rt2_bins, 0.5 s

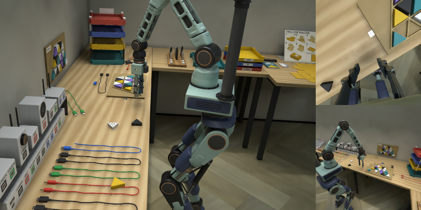R 402 -135 81, -2 0 -100, -9 -100 0, 64. Base. Camera -25 1461 788, 17 -89 -43, -97 -22 7

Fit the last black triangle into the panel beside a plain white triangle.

0 102 222 128 128 134 166 137 128 128 128
